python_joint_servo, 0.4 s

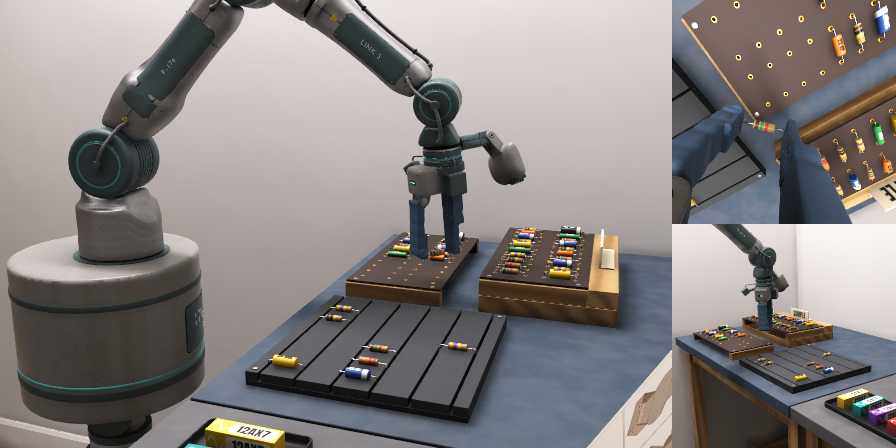R joints 13 34 95 6 45 53, 624 -115 77, 12 4 -99, 93 36 12, 49. Torso joints 161. Camera 392 -1283 394, 3 97 -23, 100 -3 -1
arm.servo_j([0.219, 0.595, 1.658, 0.097, 0.784, 0.916])
arm.gripper.move(0.049)
torso.move(0.161)

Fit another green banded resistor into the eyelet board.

arm.servo_j([0.065, 0.607, 1.685, -0.043, 0.720, 1.804])
arm.gripper.move(0.043)
